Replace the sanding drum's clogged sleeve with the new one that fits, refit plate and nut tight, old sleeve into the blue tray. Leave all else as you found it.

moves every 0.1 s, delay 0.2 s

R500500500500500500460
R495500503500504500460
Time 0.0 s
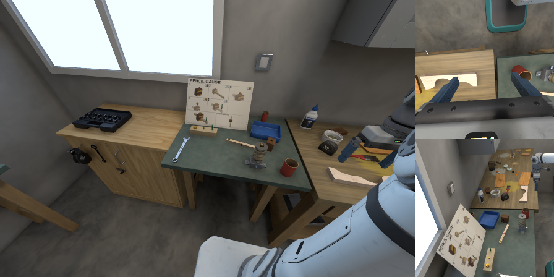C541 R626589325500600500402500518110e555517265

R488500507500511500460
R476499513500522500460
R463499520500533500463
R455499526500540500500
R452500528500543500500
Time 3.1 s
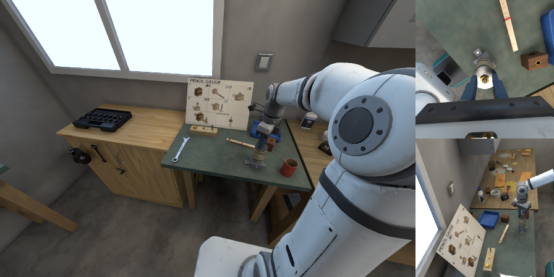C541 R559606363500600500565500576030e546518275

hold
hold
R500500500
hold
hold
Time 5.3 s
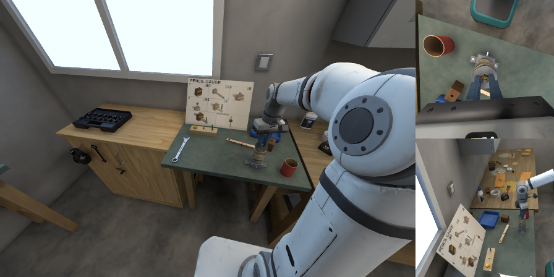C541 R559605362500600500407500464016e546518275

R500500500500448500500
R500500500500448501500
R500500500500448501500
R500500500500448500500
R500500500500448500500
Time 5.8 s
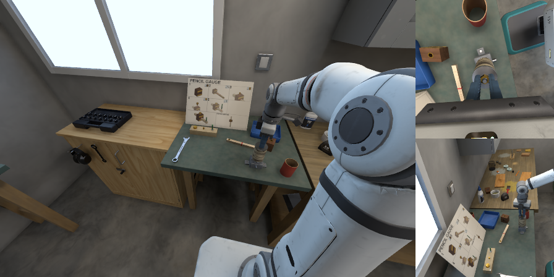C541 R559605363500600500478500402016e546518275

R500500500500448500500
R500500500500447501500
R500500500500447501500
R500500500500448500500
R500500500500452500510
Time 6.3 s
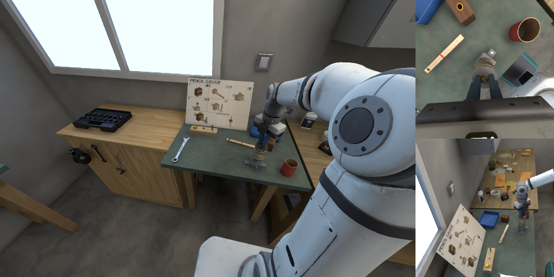C541 R559605363500600500561500421016e546518275

R500500500500469500500
hold
hold
hold
hold
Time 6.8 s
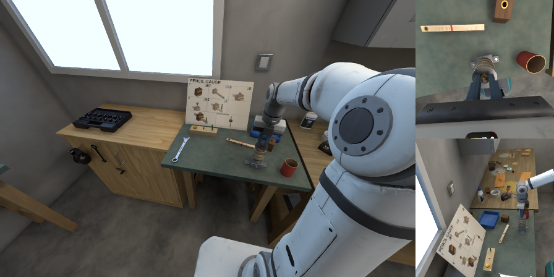C541 R559605363500600500594500466016e546518275

hold
hold
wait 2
R500499500500522500500
R500499500500545500500
R500500500500553500500
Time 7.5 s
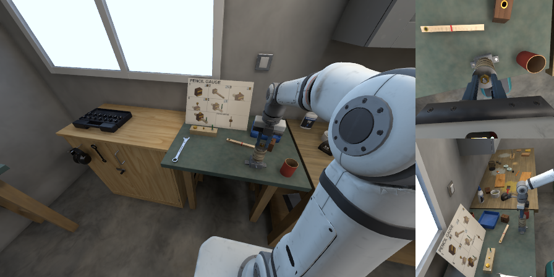C541 R559605363500600500589500454026e546518275

R500500500500553500500
R500500500500554500500
R500500500500554499500
R500500500500554499500
R500500500500554500500
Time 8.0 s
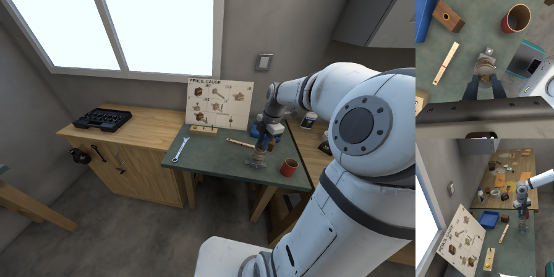C541 R559605363500600500520500402026e546518275

R500500500500554500500
R500500500500554500500
R499500500500554500500
R500500499500554500500
R500500499500554500500
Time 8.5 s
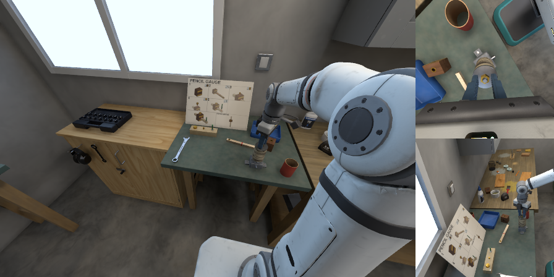C541 R559605363500600500421500439026e546518275

R500500500500554500500
R500500500500554500500
R500499500500554500500
R500499500500554500500
R500500500500554500500
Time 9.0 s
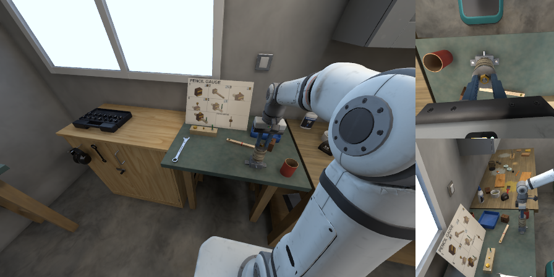C541 R559605363500600500403500525026e546518275

R500500500500553500500
R500500500500553500500
R500500500500554499500
R500500500500554499500
R500500500500554500500
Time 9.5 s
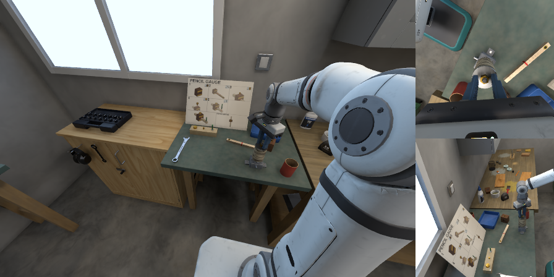C541 R559605363500600500469500595026e546518275

R500500500500554500500
R500500500500554500500
R500500500500550500500
R500499500500532500500
hold
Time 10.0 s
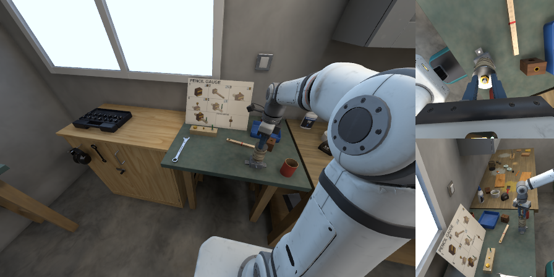C541 R559605363500600500563500578026e546518275

R500500500
R500500500500500500474
hold
hold
hold
hold
